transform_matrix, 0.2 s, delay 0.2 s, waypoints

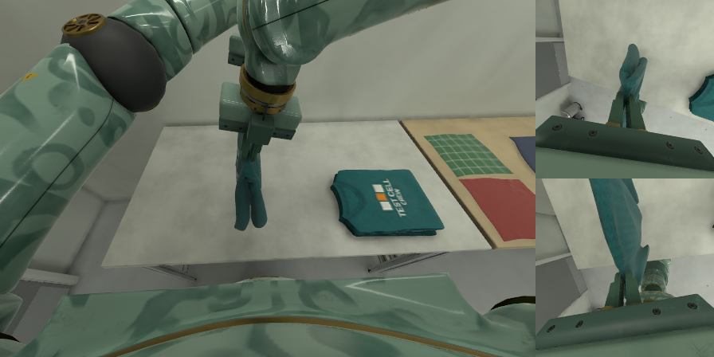R 335 21 427, 8 25 -97, 2 -97 -24, 6. L 518 23 427, -14 24 -96, -3 -97 -24, 7. Base. Head -3 54. Camera 97 -3 676, 58 -3 -81, -5 -100 0
right matrix: 0.996 0.021 0.084 0.335 -0.001 -0.969 0.246 0.021 0.087 -0.245 -0.966 0.427; gripper: 0.006
left matrix: 0.990 -0.027 -0.141 0.518 0.009 -0.970 0.244 0.023 -0.143 -0.243 -0.959 0.427; gripper: 0.007
base: 0.000 0.000 0.000
head: -0.051 0.951

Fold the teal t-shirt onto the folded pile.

right matrix: 0.995 0.018 0.094 0.335 -0.006 -0.970 0.243 0.020 0.095 -0.243 -0.965 0.427; gripper: 0.004
left matrix: 0.990 -0.027 -0.141 0.518 0.009 -0.969 0.247 0.022 -0.144 -0.245 -0.959 0.427; gripper: 0.005
base: 0.000 -0.089 0.000
